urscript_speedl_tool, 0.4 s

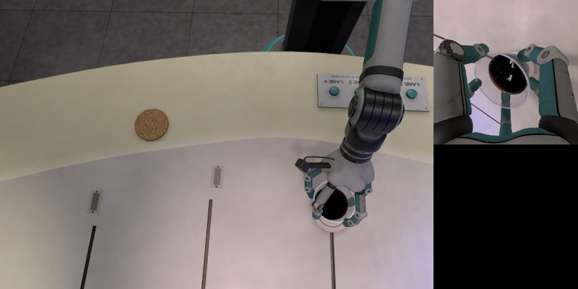R 211 732 117, -12 87 -48, 74 41 54, 81, tips 0 -54 146, 41 -13 147, 28 37 146, -26 36 147, -52 -17 146. Camera 829, -6 94 33, 100 7 0

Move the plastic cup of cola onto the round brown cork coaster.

speedl(in_tool([0.052, -0.028, -0.015, 0.02, 0.03, 0.06]), a=5)
rq_move(148)
set_thumb([0.000, 0.000, 0.000])
set_index([0.000, 0.000, 0.000])
set_middle([0.000, 0.000, 0.000])
set_ring([0.000, 0.000, 0.000])
set_little([0.000, 0.000, 0.000])
